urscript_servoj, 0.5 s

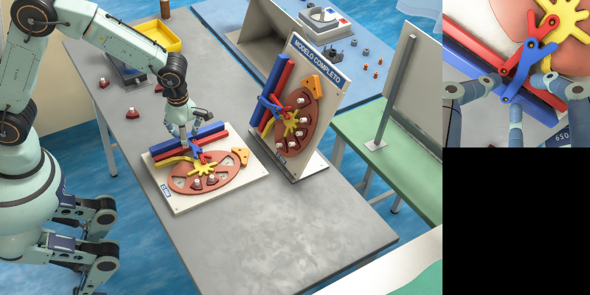R joints 12 9 106 6 49 141, 444 -82 74, 9 2 -100, -91 -40 -9, 42, tips 0 -29 147, 24 14 146, -27 15 147. Torso joints 135. Base. Camera 344 -1094 1104, 14 67 -73, 98 -20 0
servoj([0.2055, 0.1509, 1.8529, 0.1020, 0.8562, 2.4662])
rq_move(179)
set_thumb([0.000, -0.029, 0.147])
set_index([0.024, 0.014, 0.146])
set_middle([-0.027, 0.015, 0.147])
set_torso([0.135])
set_base([0.000, 0.000, 0.0000])

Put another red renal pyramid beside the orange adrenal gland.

servoj([0.2107, -0.0598, 2.1117, 0.6724, 0.4529, 2.3473])
rq_move(204)
set_thumb([0.000, -0.025, 0.147])
set_index([0.022, 0.012, 0.146])
set_middle([-0.022, 0.013, 0.146])
